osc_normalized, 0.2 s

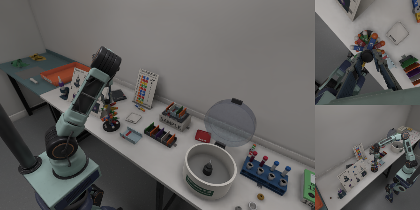R 435 229 1046, 0 0 -100, 93 -37 0, 30. Base. Camera -128 -575 1687, 66 47 -58, 59 -81 2

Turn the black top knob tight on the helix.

[-0.003, 0.001, -0.013, -0.008, -0.009, -0.566, 1.00, 0.000, 0.000, 0.000]
